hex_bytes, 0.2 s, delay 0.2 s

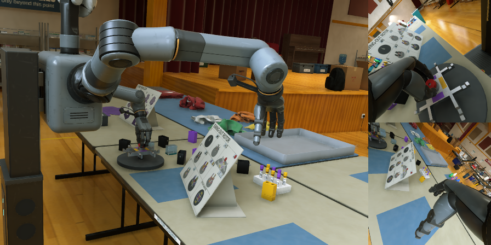R 236 243 948, 0 100 0, 44 1 90, 96, tips 17 -13 122, 29 106 123, 6 107 125, -18 107 121. L -177 524 1713, -1 100 -2, -54 1 84, 23, tips 17 -27 123, 25 -66 124, 6 -67 124, -14 -42 57. Base. Camera 1425, 2 23 97, 100 -8 0

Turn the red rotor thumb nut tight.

8008008008008008000008008008008008008008008008008008008008087FC7FF7D980DD03ED17F981980D800800800800800800800800800800800800
